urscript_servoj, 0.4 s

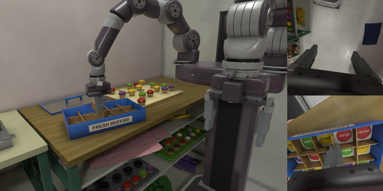R joints 22 39 30 78 -1 33 85, 467 -355 84, -1 0 -100, 96 -28 0, 2. L joints -2 32 12 101 0 36 2, 466 175 172, 0 0 -100, 0 100 0, 94. Torso joints 746. Base. Camera 849 275 358, -69 -66 -28, -69 72 -2
servoj([0.3867, 0.6866, 0.5164, 1.3604, -0.0088, 0.5796, 1.4759]) # right
rq_move(250) # right
servoj([-0.0335, 0.5529, 0.2045, 1.7567, -0.0016, 0.6275, 0.0348]) # left
rq_move(0) # left
set_torso([0.746])
set_base([0.000, 0.000, 0.0000])

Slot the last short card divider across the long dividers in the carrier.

servoj([0.3872, 0.7429, 0.5290, 1.3298, -0.0099, 0.5407, 1.4771]) # right
rq_move(255) # right
servoj([-0.0343, 0.5535, 0.2042, 1.7558, -0.0021, 0.6283, 0.0359]) # left
set_base([0.000, 0.000, 0.0005])
